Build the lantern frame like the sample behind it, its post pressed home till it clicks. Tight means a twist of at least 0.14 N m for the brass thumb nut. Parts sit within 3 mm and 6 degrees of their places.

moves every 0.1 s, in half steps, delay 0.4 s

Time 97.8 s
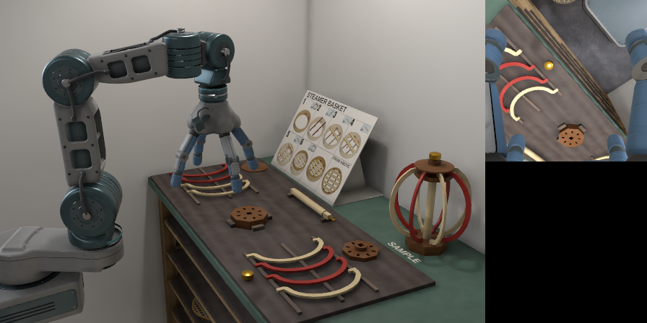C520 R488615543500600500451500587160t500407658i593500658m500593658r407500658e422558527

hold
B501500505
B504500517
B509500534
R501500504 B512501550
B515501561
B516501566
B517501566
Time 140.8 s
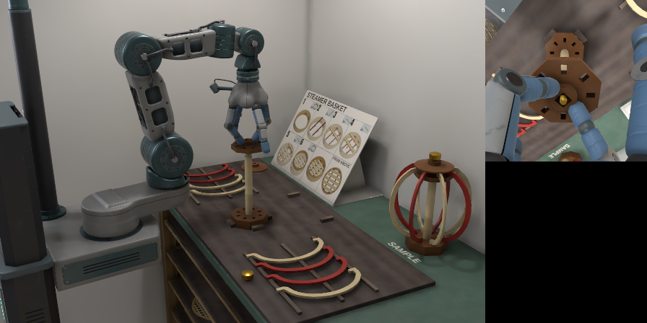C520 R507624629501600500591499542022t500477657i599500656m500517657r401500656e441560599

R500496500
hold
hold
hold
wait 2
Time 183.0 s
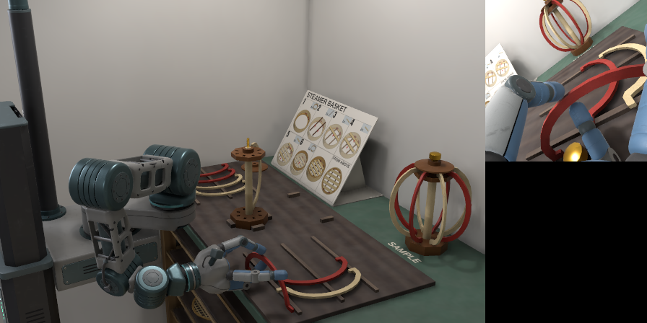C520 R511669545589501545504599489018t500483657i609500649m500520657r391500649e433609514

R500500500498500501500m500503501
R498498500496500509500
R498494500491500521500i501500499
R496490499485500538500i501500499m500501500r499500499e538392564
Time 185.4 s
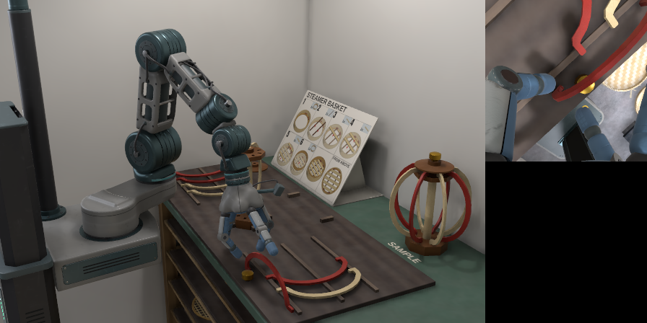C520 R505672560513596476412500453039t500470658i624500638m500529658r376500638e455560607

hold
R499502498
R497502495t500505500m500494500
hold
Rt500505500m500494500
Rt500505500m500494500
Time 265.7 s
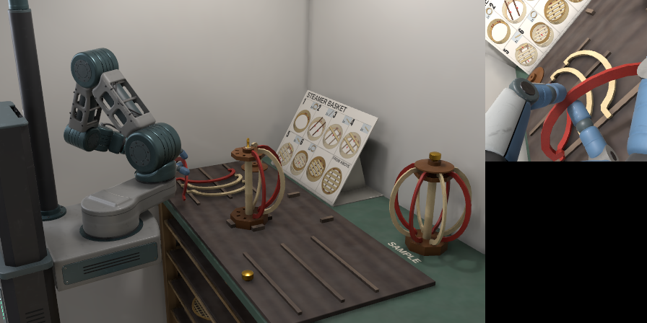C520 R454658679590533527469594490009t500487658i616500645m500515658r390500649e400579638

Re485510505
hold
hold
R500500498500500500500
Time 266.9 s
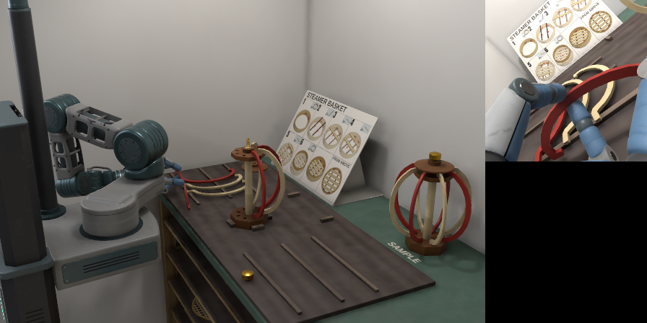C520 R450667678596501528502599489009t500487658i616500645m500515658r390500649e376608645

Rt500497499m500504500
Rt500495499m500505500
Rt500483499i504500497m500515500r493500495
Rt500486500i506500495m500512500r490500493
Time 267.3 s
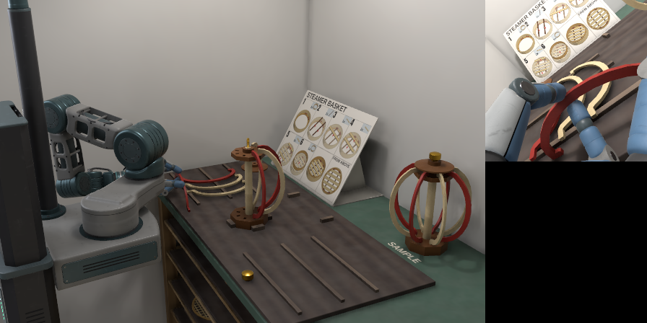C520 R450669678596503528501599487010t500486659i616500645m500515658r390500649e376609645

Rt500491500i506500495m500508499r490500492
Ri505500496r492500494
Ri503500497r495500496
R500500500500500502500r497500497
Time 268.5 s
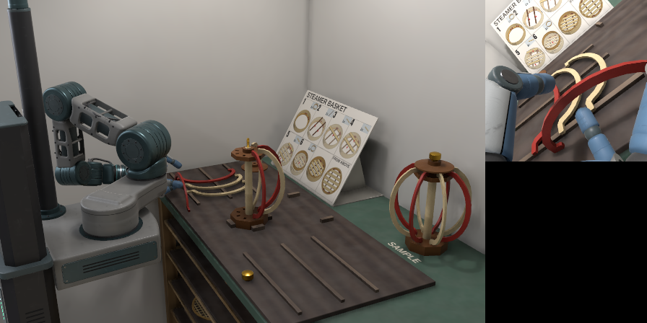C520 R449668678593525528479596483040t500470658i624500639m500530657r376500638e390587641

R503492513485506538500
R504494511490504526500
R502496511487504528500
R502498517481506537500
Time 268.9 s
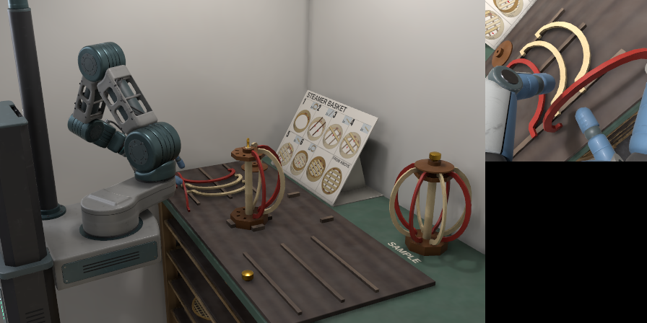C520 R449667679576562518442578475040t500470658i624500639m500530657r376500638e414569637

R503500530474510549500
R502504544468512556500
R500508553467510554500
R495514554467508546500
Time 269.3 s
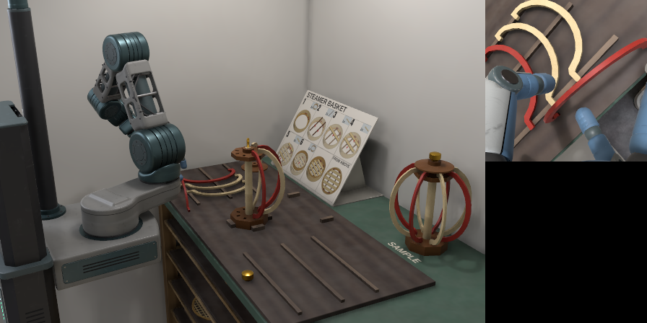C520 R449667681559581509424558471040t500470658i624500639m500530657r376500638e429564633

R497522540476506531500
R499528520485504519500
R499528504
R501524496499500504500
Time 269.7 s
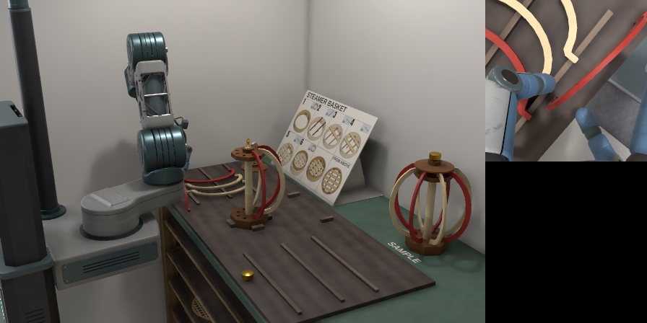C520 R448668689525596486407520469040t500470658i624500639m500530657r376500638e441566640

R501514496
hold
hold
R498500500500502500500
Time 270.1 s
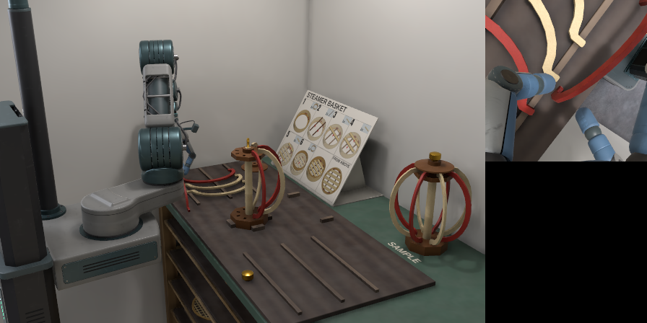C520 R448673694509596473405500470040t500470658i624500639m500530657r376500638e445572651

R499502498t500506500m500495500
R499502498500502500500
Rt500506500m500495500
Rt500506500m500495500
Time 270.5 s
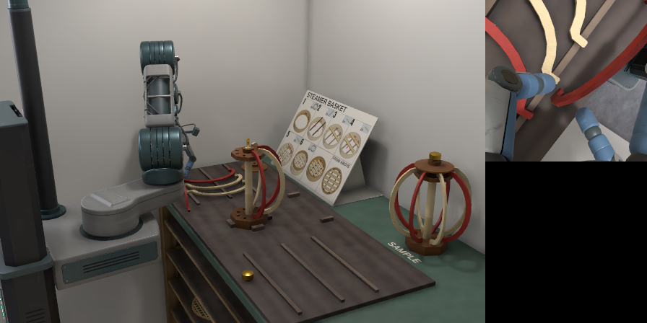C520 R448675694508596474405500470040t500470658i624500639m500530657r376500638e446572651

Rt500506500m500495500
Rt500506500m500495500
Rt500506500m500495500
Rt500506500m500495500
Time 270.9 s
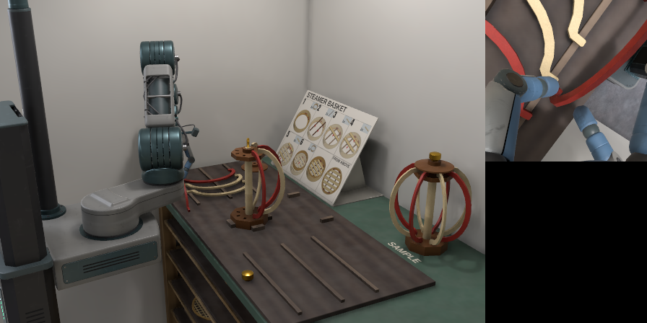C520 R447675693508596474404500471029t500477658i624500639m500525657r376500638e446572651

Rt500506500m500495500
Rt500506500m500495500
Rt500506500m500495500
Rt500506499m500495500
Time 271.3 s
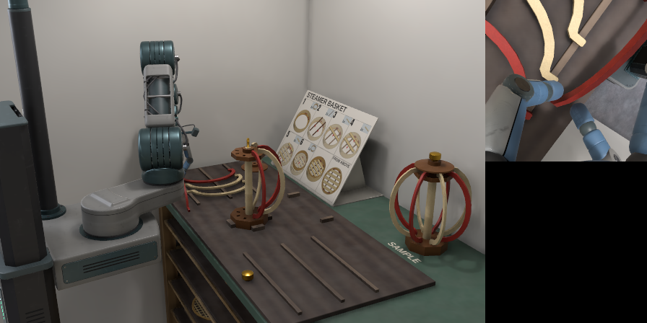C520 R447675693508596474404500471015t500484658i624500639m500519657r376500638e446572651

Rt500502499m500499499
Rt500504497i499500501m500494496r501500501
Rt500506496i495500504m500489494r505500504
Ri493500506m500490495r507500506
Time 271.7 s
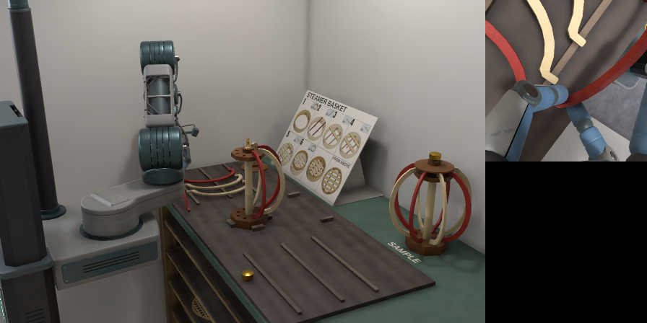C520 R447675693508596474404500471004t500491658i624500639m500514658r376500638e446572651

Ri493500506r507500506
R502498500i493500505r507500505
R502488499504502501500i493500505r507500505
R505472495510502502500i493500505r507500505
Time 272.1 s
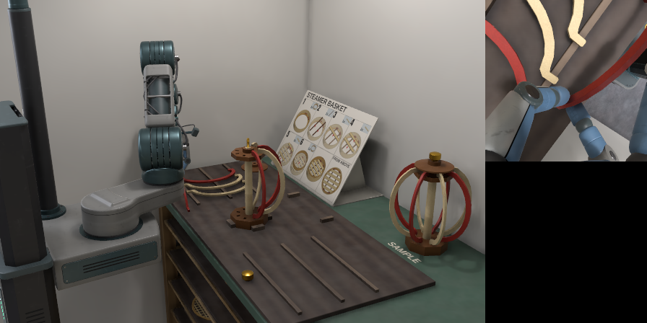C520 R447675693508596474404500471002t500492657i622500640m500513657r377500640e446572651

R509448488518506504500i493500505r507500505
R514428483523510505500i493500505r507500505
R522418476525520506500i494500504r507500504
R530418470523534505500i497500501r504500502
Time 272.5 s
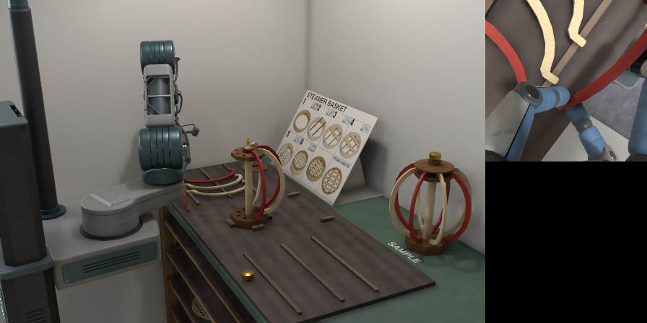C520 R448673693507597475404500472001t500492657i613500647m500513657r387500647e446570648

R540422462518556502500i500500499
R550428452512576501500i499500500r503500501
R555436447506590501500i495500503r504500502
R560444444502598500500i493500504r504500502
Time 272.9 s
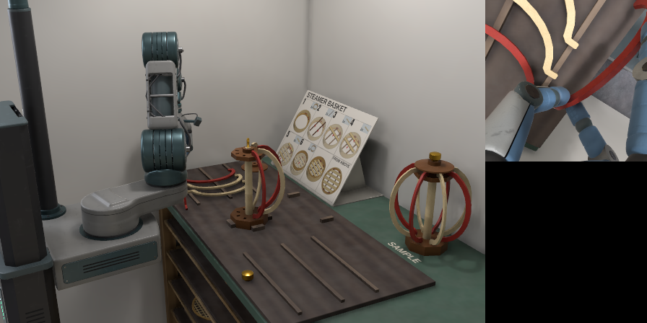C520 R451658690502600492401501483001t500492657i606500652m500513657r395500653e452561627

R560450444498602500500r504500502e510500439
R560452444498602500500
R562452445498600500500
R560454446498600501500
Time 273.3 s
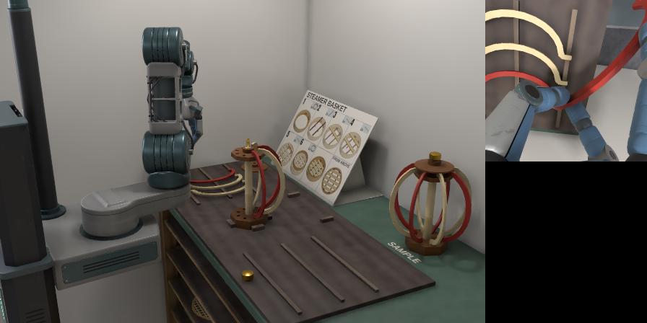C520 R460645681500600501405500532001t500492657i604500653m500513657r398500654e455558612

R560458446498602501500
R560460444498602500500
R560460444498600500500
R558462446500600500500
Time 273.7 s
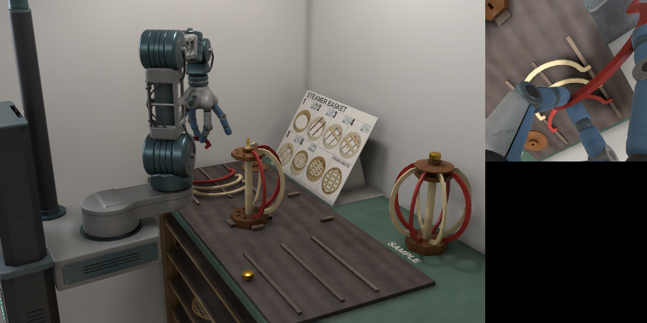C520 R473634669500600501452500588001t500492657i599500656m500513657r402500656e456558599

R553466449500594500500
R546470453498586500500
R534474461498576500500
R524480467498566500500
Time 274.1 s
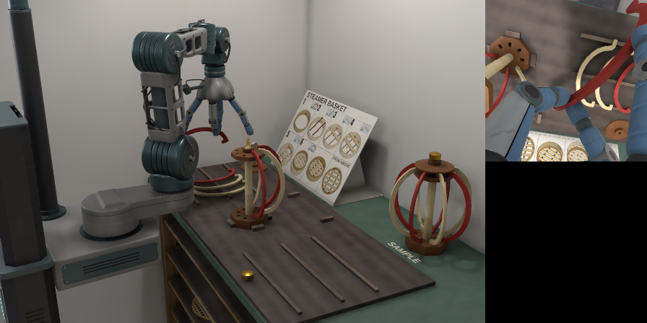C520 R487624655500600500534500594001t500492657i599500656m500513657r402500656e453559591

R517492473500546500500
R511506480500528500500
R508514485500514500500
R507516487
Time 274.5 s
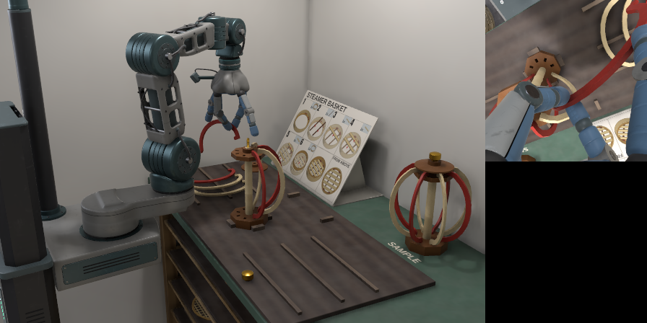C520 R496618645500600500582500557001t500492657i599500656m500513657r402500656e450559590

R507518489
R506518493
R500516502498500500500
R493510513495500497500
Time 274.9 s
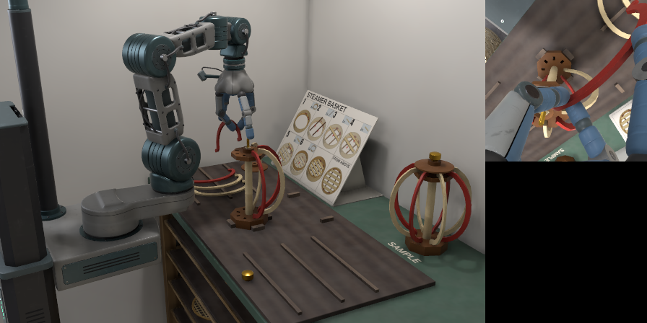C520 R498618641500600500592500540001t500492657i599500656m500513657r402500656e449559589

R492510517
R492510515495500497500
R493512511
R493512511496500499500
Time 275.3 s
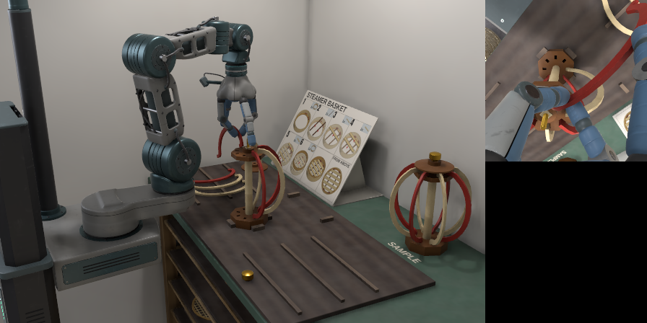C520 R499622640500600499592500540001t500492657i599500656m500513657r402500656e450559588

R496514509495500497500
R498514510495498497500
R496510507
hold
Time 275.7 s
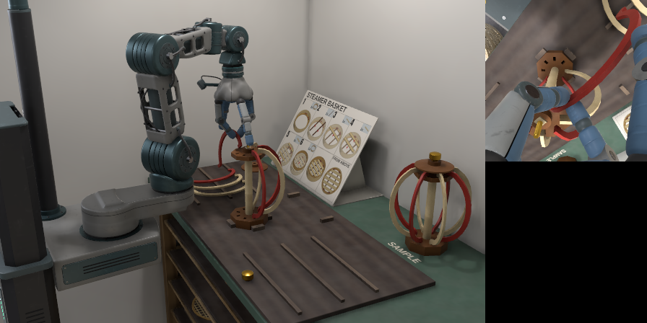C520 R498624643502600496592500540001t500493657i599500656m500513657r402500656e451559590

hold
hold
R500506500t500504498
R498512500t500503499i501500499m500493496r498500499
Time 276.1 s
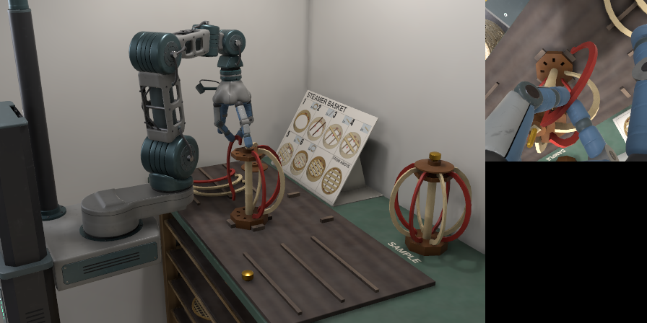C520 R497627645503600492591500541001t500493657i599500656m500513657r402500656e453559593

R496516499t500502499i504500497m500494497r495500497
R496514501i507500496r493500496
R498502501i508500495m500495498r492500495
R500492500t500502499i508500496m500496498r492500496
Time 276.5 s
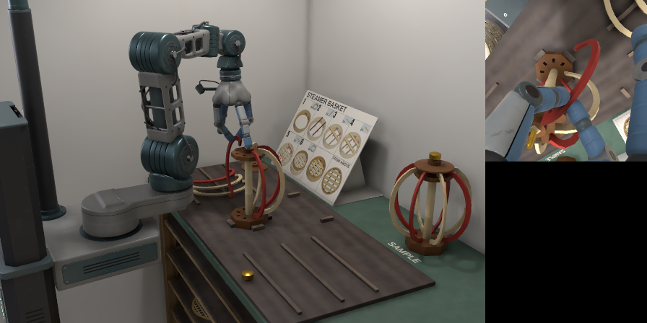C520 R497628645503600493591500540001t500492657i599500656m500513657r402500656e452559593

R502488499i507500496r493500496
R504490499496500499500i506500497r494500497
R508494500493500496500i504500497r496500497
R508500502489500495500i503500498m500497498r497500498
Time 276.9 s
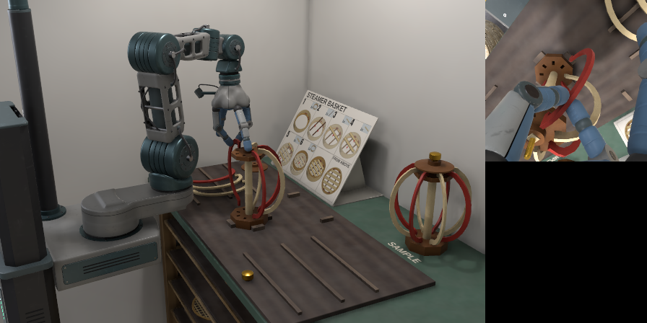C520 R496630645503600493591500540002t500491658i604500652m500513657r396500652e452559593

R508504502485500494500i503500498r497500498
R508504502485500492500
R506504501489500493500
R502502499493500496500i503500497r497500497
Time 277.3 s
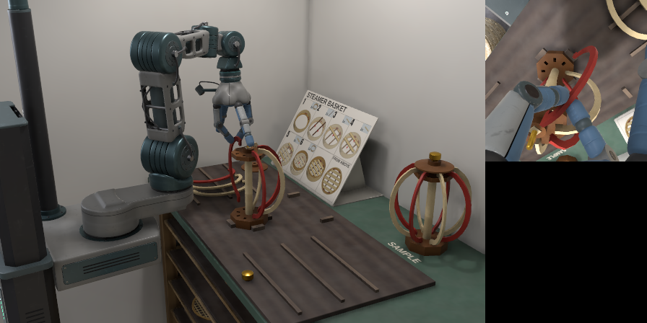C520 R497628645504599490591500540002t500491658i612500648m500513657r388500648e454558595

Ri504500497r496500497
R500500500498500500500
R500500500i499500501
Ri499500500
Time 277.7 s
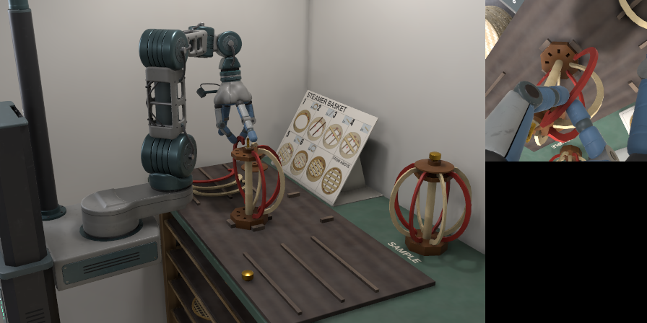C520 R499628645508598481592500540003t500491658i615500646m500513657r385500646e457558603

Ri501500499m500497499
Ri501500499
Ri498500501
R500502500498500500500
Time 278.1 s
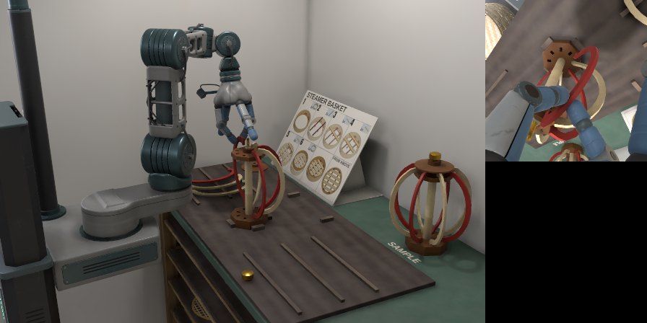C520 R499628644509597480592500540003t500491658i618500644m500513657r381500643e457558605

R502502500496500501500
R502502500496502501500
R502502500493502503500
R502502500493502503500
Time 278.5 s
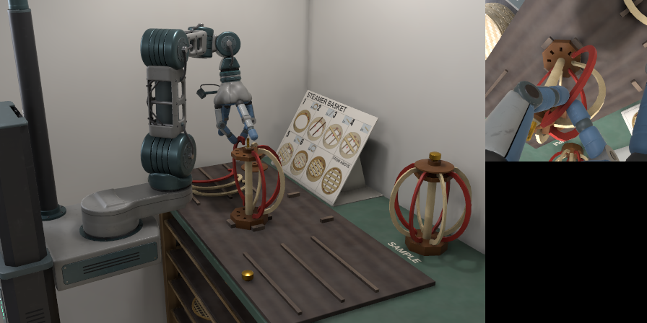C520 R499628644509597480592500540003t500491658i618500643m500513657r381500643e457558605

R502504500493502503500
R500502498494502501500
R500502498496500501500
hold
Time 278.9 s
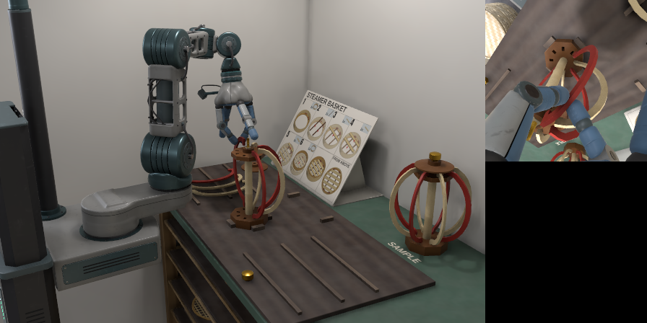C520 R499629644507597475592503539003t500491658i615500645m500513657r381500643e458559611

hold
hold
hold
hold
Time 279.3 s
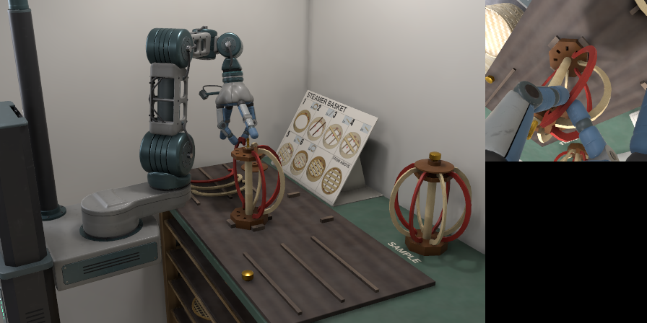C520 R500629644506596472592505538003t500491658i615500645m500513657r381500643e459559615

R500500502e492500508
Re489500510
R499500504
hold
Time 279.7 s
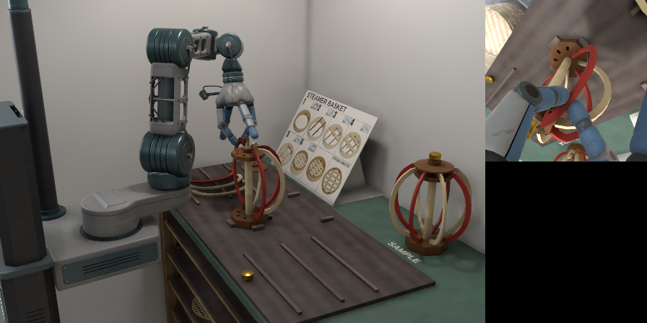C520 R500629644506596472592505539003t500491658i615500645m500513657r381500643e459559615

R500502500
R500506502
R500508500
R500508500
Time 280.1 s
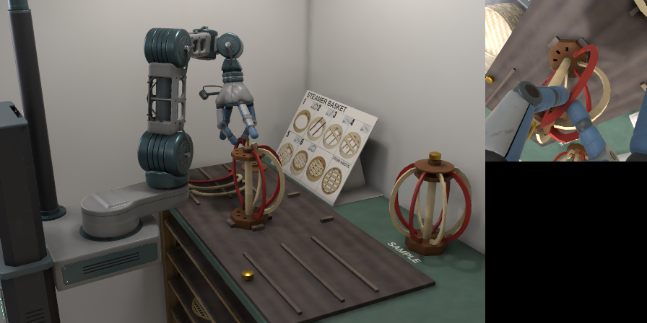C520 R500629645506596472592505539003t500491658i615500645m500513657r381500643e457559616

R498506500
R496502499
hold
hold
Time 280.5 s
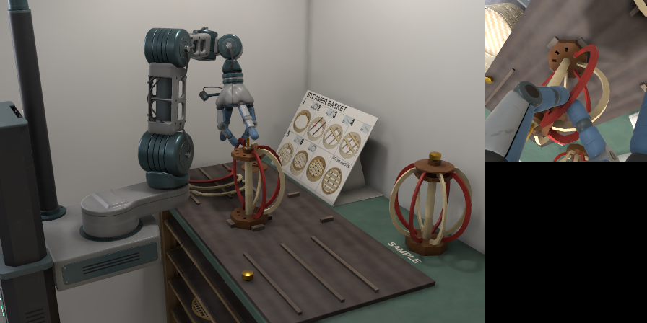C520 R500630645506596472592505539003t500491658i615500645m500513657r381500643e458559615

hold
R500498500
R500496500
R500494500
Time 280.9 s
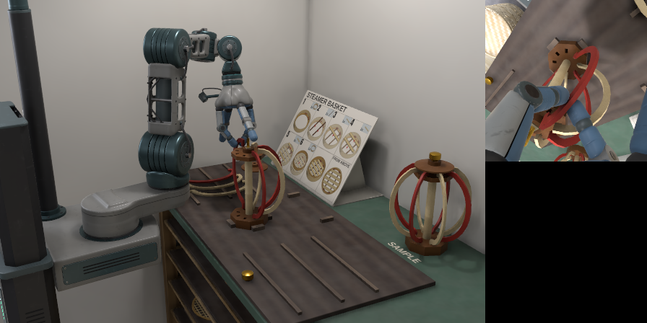C520 R499631645506596472592505539003t500491658i615500645m500513657r381500643e457559614

hold
R500498500
hold
hold
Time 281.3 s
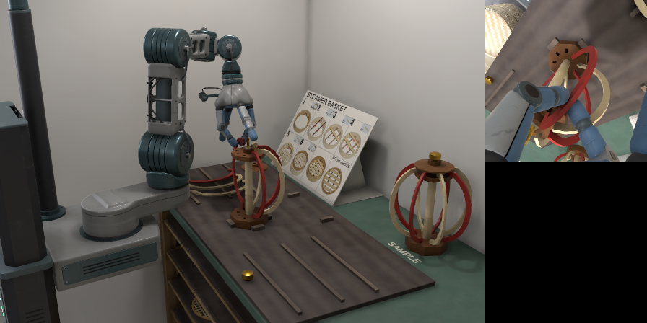C520 R499631645506596472592505539003t500491658i615500645m500513657r381500643e457559614

hold
hold
hold
hold
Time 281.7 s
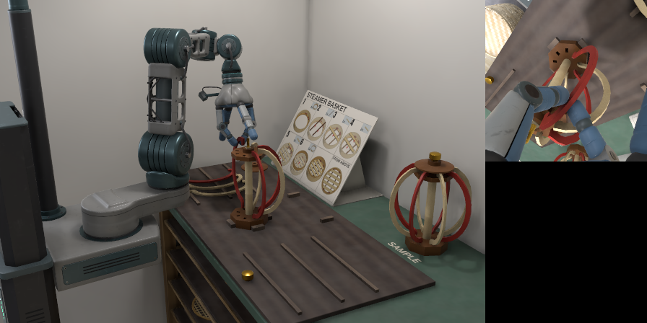C520 R499630645506596472592505539003t500491658i615500645m500513657r381500643e457559615

R502498500
R502498499
R504500499
R505500497
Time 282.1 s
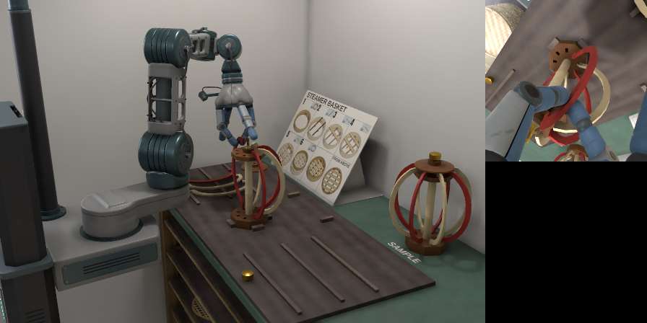C520 R499630645506596472592505539003t500491658i615500645m500513657r381500643e457559615

hold
R502500499
hold
hold
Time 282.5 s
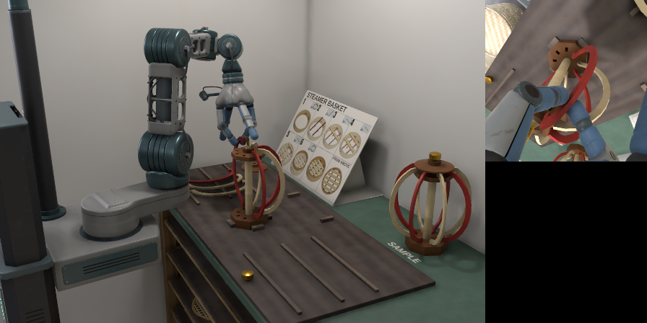C520 R500630644506596472592505539003t500491658i615500645m500513657r381500643e458559615

R500504500
R500508500
R500508500
R500508500
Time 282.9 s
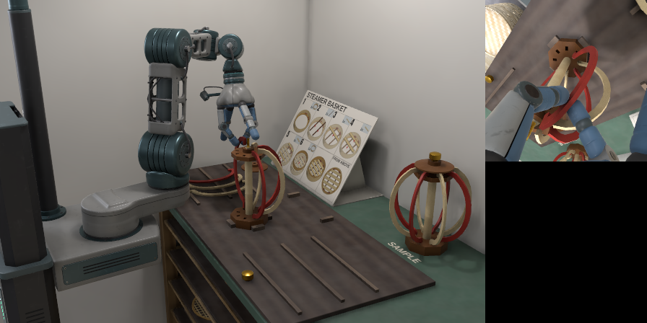C520 R500630644506596472592505539003t500491658i615500645m500513657r381500643e458559615

hold
hold
R498500500
R494500501
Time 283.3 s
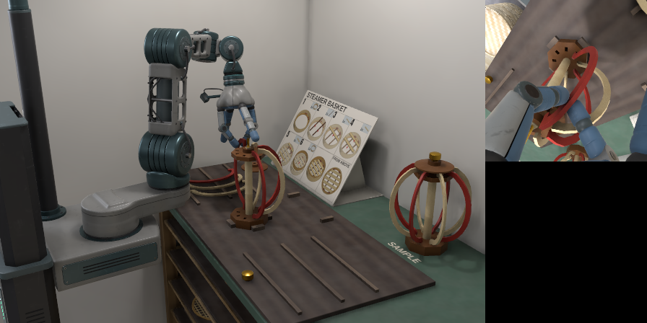C520 R500632644506596472592505539003t500491658i615500645m500513657r381500643e458559614

hold
hold
hold
R500504500
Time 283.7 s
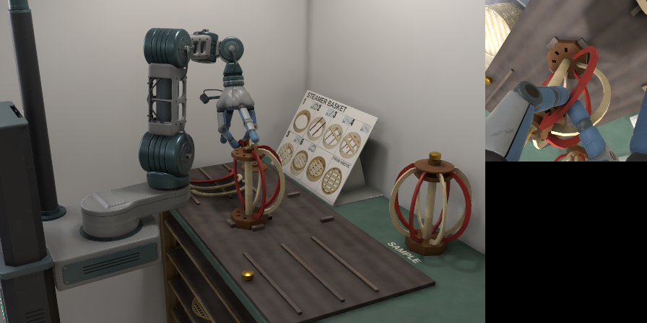C520 R500632644506596472592505539003t500491658i615500645m500513657r381500643e457559613

R500510500
hold
hold
hold
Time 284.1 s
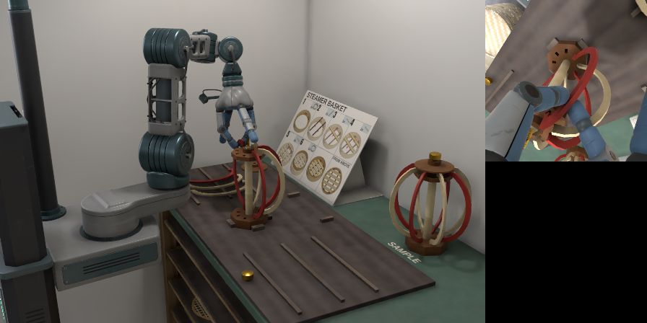C520 R499632644506596472592505539003t500491658i615500645m500513657r381500643e457559613

R500504500
R500508500m500497499
R500506500t500501500m500499500
Rt500499500m500501500
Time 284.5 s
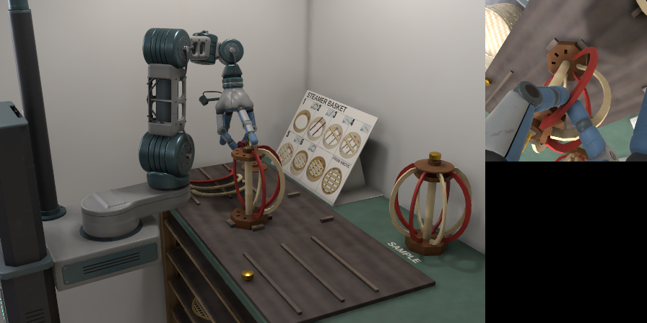C520 R499633644506596472592505539003t500491658i615500645m500513657r381500643e457559612

R500500500t500497500m500503500
Rt500495500m500505500
Rt500487500i504500497m500511500r497500498
Ri506500496m500506500r496500497
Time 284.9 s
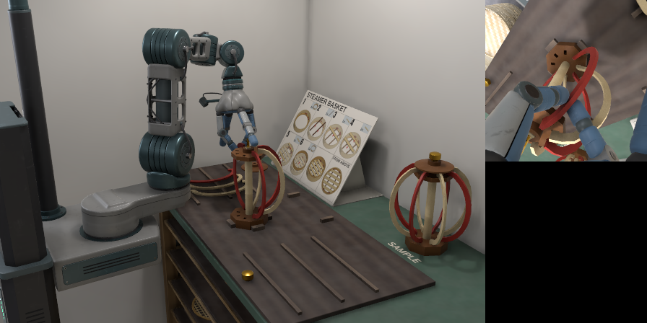C520 R499634644506596472592505539004t500491658i615500645m500514658r381500643e457559611

Ri506500496r496500496
Ri505500496r497500497
hold
Ri502500498
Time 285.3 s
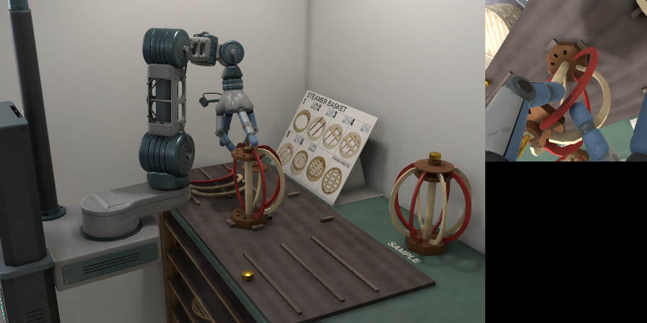C520 R499635644506596472592505539020t500482658i617500644m500521658r380500642e457559611

R500492498508500502500r499500499
R501482496516500504500
R502464492526502504500
R501452494532500503500e464500424
R499456496526500502500
